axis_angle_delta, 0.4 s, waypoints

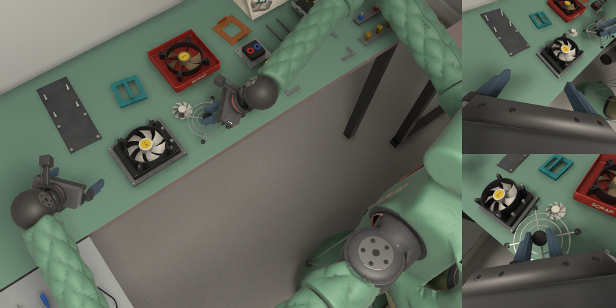R 664 218 884, 54 42 -73, 62 -79 0, 28. L 709 608 959, 37 -60 -71, -85 -53 0, 110. Base. Camera 75 711 2127, 32 -33 -89, -68 -73 2

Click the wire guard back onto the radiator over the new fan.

right position: 1.8 9.1 1.7; rotation: -0.84 0.52 -0.15 0.1; gripper: 1.8
left position: 0.1 0.1 -0.2
